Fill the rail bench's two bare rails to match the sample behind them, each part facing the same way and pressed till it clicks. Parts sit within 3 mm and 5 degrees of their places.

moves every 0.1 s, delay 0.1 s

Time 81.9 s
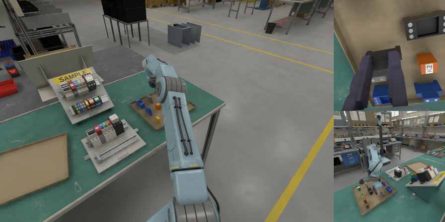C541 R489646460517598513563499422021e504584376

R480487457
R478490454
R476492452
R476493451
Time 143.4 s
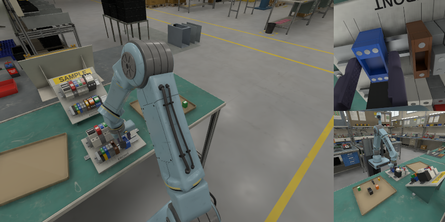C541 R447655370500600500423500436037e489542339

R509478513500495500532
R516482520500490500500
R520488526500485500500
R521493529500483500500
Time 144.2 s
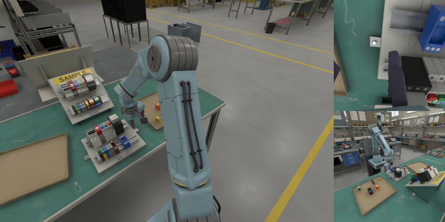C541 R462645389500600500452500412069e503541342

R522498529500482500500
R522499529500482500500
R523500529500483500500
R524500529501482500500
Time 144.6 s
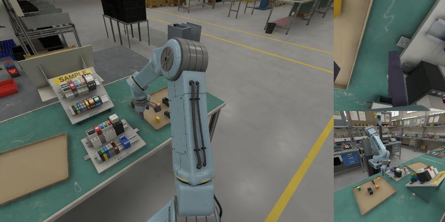C541 R472644402500600500478500402069e511545348

R523500529501482500500e519513514
R523499529500482500500e519514515
R522500529500482500500e516514514
R522500529500482500500e514515514
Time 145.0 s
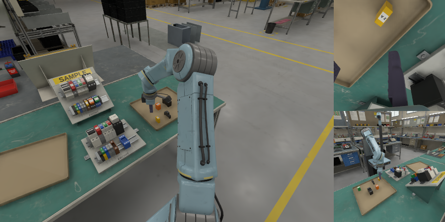C541 R482644414500600500505500400069e518551355

R522500529500483500500e514516513
R523500530500482500500
R522500529500482500500
R521501529500482500500
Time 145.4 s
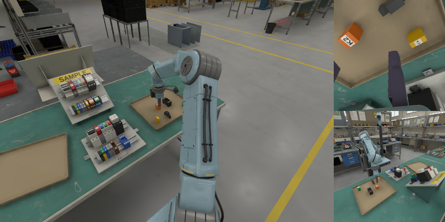C541 R492644427500600500532500405069e525558361

R521503528501482500500
R521505528501482500500
R521507527500484500500
R519511525500489500500
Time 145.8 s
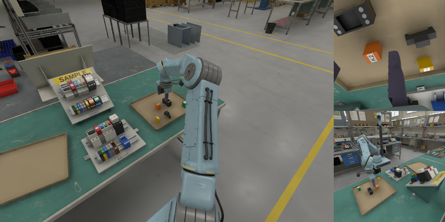C541 R501645439500600500556500417069e528566367

R516514520500494500500
R508514511500497499500
R503513504
R500507501
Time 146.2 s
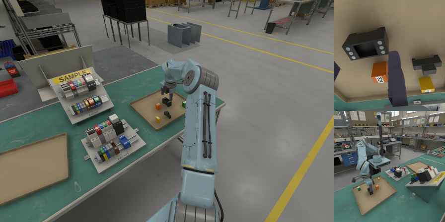C541 R506651446501600500563499422069e529575372

R500503500
hold
hold
R500505500500500501500
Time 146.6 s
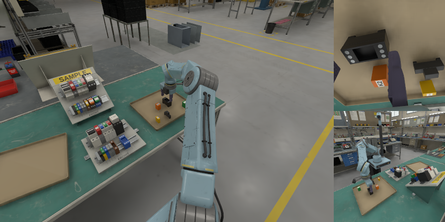C541 R506652446501600500563499422069e529576373

R501510501
R501515501
R500516500
R499512500
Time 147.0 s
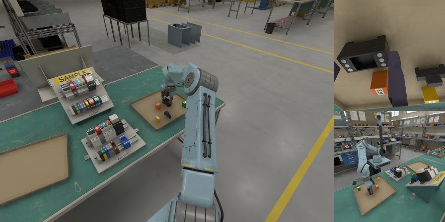C541 R507657447500600500563500422069e530578373

R499506501500500500482
R499502502
hold
hold
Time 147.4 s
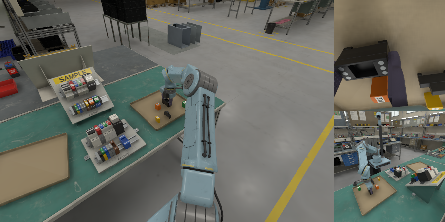C541 R506660447500600500563500422060e530580374

hold
hold
hold
R500493500
R499485498
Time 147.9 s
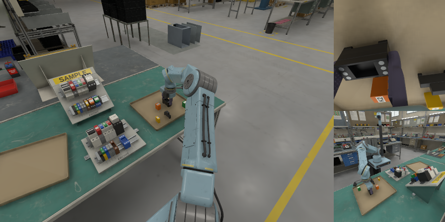C541 R506660447500600500563500422059e529580374

R494475491
R489470482e502473485
R481471470e502466480
R476478461e499464477
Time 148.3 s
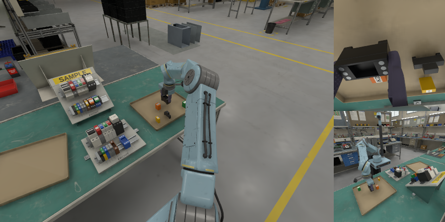C541 R504650443500600500563500422059e530573370

R473484457e497465476
R472487454500500500500e495468476
R471491454
R471493454
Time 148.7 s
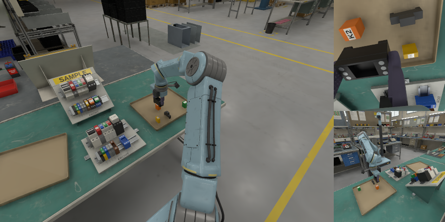C541 R492642425500600500563500422059e528558360

R471493454
R471493453
R471494454
R471494454
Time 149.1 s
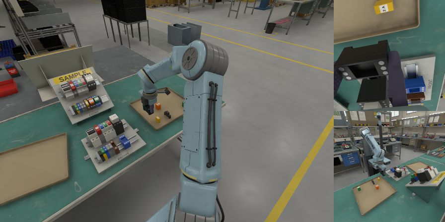C541 R480639405500600501563500422059e523547350

R471495455
R471497454e486486482
R471500455e486489484
R471502455e483491486
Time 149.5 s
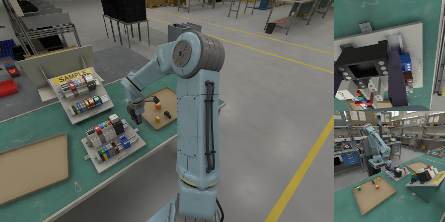C541 R467637385500600501563500422059e517539341

R472507460e481495491
R476512467e481499497
R481516476e483503503
R486517484
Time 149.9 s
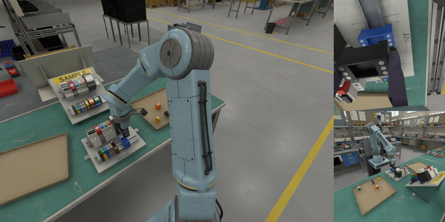C541 R455640368500600500563500422059e509537337

R491515492
R495511495
R498505498
hold
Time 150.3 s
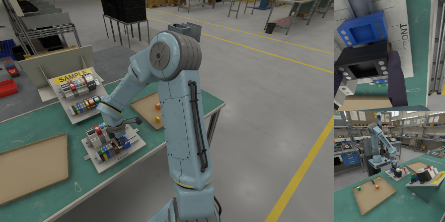C541 R451647363500600500563500422059e504539340

hold
hold
R498501499
R497503498
R498505499501500499500
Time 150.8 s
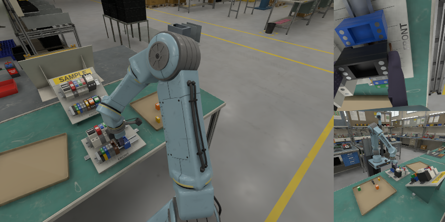C541 R450648363500600500563500422059e503539340

R500506500
R500510500500500500500
R500514500
R500516500
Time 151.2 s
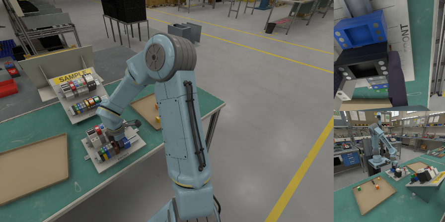C541 R450651363501600501563500422059e501541341

R500515500
R501512500
R500508500
R500507500
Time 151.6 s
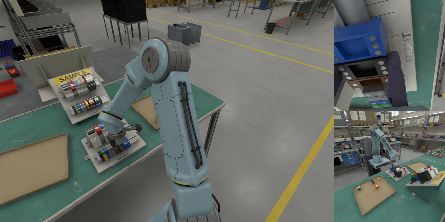C541 R450657363501600501563500423059e499544344

R500509500
R501509500
hold
hold
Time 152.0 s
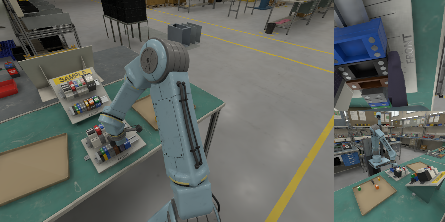C541 R449657363500600502563502422059e498544345

R501505500
R501502500498500499510
R501501499499500499500
hold
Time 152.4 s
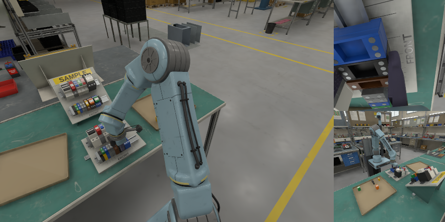C541 R450657363500600501563501422060e499544345

hold
hold
R501500499
R501499498
R501492499
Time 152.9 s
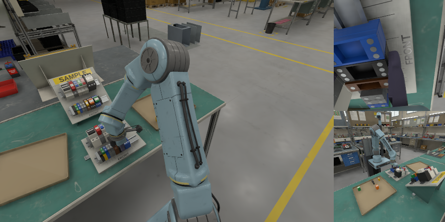C541 R450658362501600501563500422069e499544344

R501485501
R506479506
R512476513500500500462
R523479525
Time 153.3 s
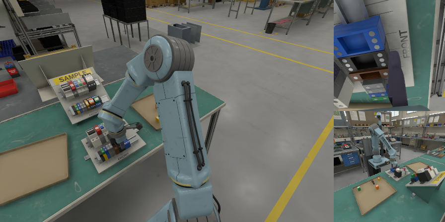C541 R451652363500600501563501423069e502541342

R531486534
R535492540
R536495541
R537497542e527509513
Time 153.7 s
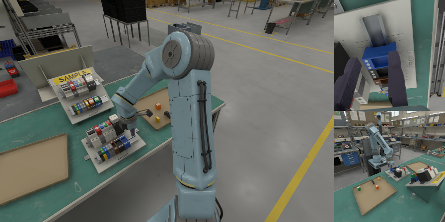C541 R463645376500600501563501423032e513539341

R536498540
R536499540
R536500541
R536501541
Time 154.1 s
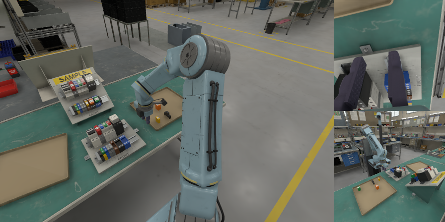C541 R479644394500600501563500422031e524543347

R536501541
R536504540
R535507538500500500500
R528511532
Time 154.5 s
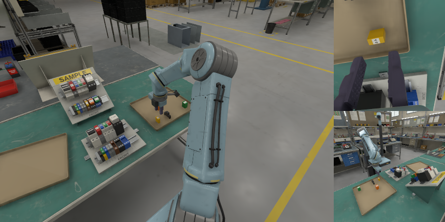C541 R495645412500600501563500422031e531550353

R521514524
R512515514
R505514505
R500508500
